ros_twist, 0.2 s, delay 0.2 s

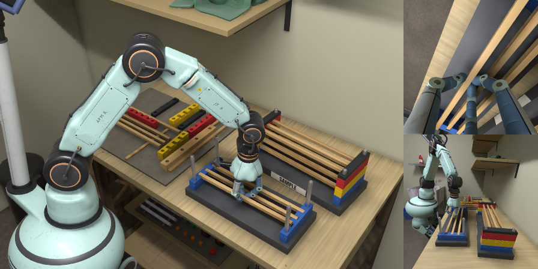R 319 -335 75, -8 2 -100, 100 5 -7, 9, tips 0 -17 147, 7 7 145, -9 7 144. Base. Camera -426 -884 1033, 57 55 -61, 67 -74 -4

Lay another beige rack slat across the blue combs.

twist: {linear: {x: 0.000, y: 0.001, z: -0.006}, angular: {x: -0.04, y: 0.01, z: 0.00}}
gripper: {position: 0.000}
thumb: {thumb_x: 0.000, thumb_y: 0.000, thumb_z: 0.000}
index: {index_x: 0.000, index_y: 0.000, index_z: 0.000}
middle: {middle_x: 0.000, middle_y: 0.000, middle_z: 0.000}
cmd_vel: {linear: {x: 0.000, y: 0.000}, angular: {z: 0.00}}
